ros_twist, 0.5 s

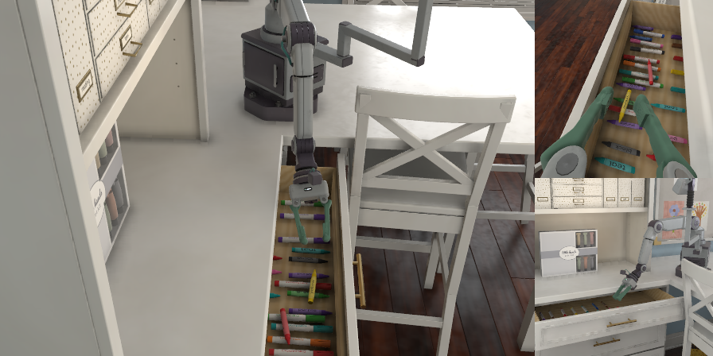R 346 494 865, 41 63 -65, 72 -66 -19, 34. Camera 1108 1200 1727, -54 -62 -56, -75 66 0

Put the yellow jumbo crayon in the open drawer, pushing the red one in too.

twist: {linear: {x: 0.020, y: -0.015, z: 0.224}, angular: {x: 0.00, y: 0.00, z: -0.03}}
gripper: {position: 0.100}
